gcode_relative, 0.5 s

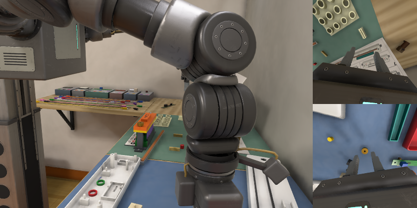R 564 -552 59, -1 0 -100, 13 -99 0, 36. L 629 259 142, 0 0 -100, 76 66 0, 55. Camera 498 -830 337, -4 97 -23, 100 5 3

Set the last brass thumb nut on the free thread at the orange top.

T1 G91 G1 X0.0 Y-1.1 Z-8.2 A0.2 B0.3 C0.0 S35.7
